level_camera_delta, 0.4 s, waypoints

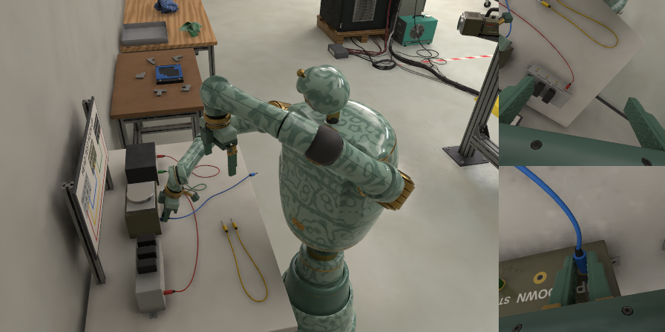R -325 1120 1147, -35 94 -5, 19 1 -98, 14. L -83 682 919, 0 100 0, 59 0 -80, 110. Base. Camera 1180, 0 61 79, 100 0 0

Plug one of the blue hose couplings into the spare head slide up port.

R502500501500500500518 L500500500 B500500500
